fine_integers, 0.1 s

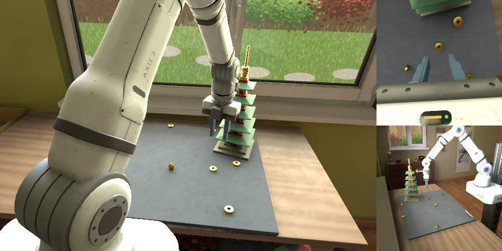R 539 -208 156, 0 0 -100, -40 -92 0, 36. Base. Camera -159 -167 600, 86 7 -51, 10 -99 2
53905,-20838,15612,30736,-6421,7,3638,0,0,0

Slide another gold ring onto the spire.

52893,-20215,10325,30736,-6416,23,3638,-10,0,0
